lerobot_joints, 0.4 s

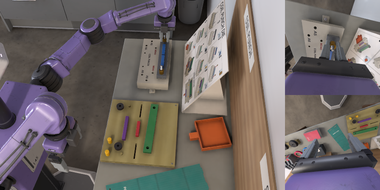R joints 159 29 71 89 96 138 -172, 346 -101 354, 0 1 -100, 1 100 1, 94. L joints 113 71 76 48 -45 -126 -63, 473 670 80, -1 0 -100, 99 12 -1, 20. Torso joints 725. Base. Camera 677 -423 1148, -18 56 -81, 97 23 -6
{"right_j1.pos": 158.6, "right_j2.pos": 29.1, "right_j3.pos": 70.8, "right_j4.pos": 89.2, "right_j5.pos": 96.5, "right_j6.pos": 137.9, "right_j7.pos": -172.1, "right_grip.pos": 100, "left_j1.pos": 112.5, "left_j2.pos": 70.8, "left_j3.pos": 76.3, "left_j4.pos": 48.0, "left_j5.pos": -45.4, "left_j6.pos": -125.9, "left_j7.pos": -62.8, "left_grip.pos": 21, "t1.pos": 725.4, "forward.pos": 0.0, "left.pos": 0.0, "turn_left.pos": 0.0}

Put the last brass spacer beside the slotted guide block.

{"right_j1.pos": 158.5, "right_j2.pos": 29.0, "right_j3.pos": 70.8, "right_j4.pos": 89.1, "right_j5.pos": 96.5, "right_j6.pos": 137.9, "right_j7.pos": -172.1, "right_grip.pos": 100, "left_j1.pos": 111.1, "left_j2.pos": 72.0, "left_j3.pos": 75.7, "left_j4.pos": 49.6, "left_j5.pos": -46.5, "left_j6.pos": -122.5, "left_j7.pos": -64.2, "left_grip.pos": 0, "t1.pos": 725.4, "forward.pos": -0.2, "left.pos": 0.0, "turn_left.pos": 0.0}
